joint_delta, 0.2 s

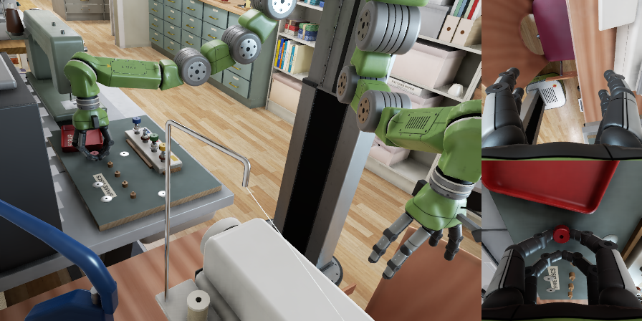R joints 13 33 22 42 146 121 -52, 627 -285 37, 1 14 -99, -100 2 0, 19, tips 19 -18 146, 18 18 146, -18 5 142, -18 -6 142. L joints 53 -17 95 38 114 155 -135, 332 526 181, 0 0 -100, 96 -28 0, 126, tips 18 74 147, 18 -74 147, -18 -74 147, -18 74 147. Torso joints 670. Base. Camera 904 659 625, -58 -63 -52, -78 61 12

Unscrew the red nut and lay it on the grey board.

R500499501501500499499501t500499500i500501500m500501500r500499500 B500500500
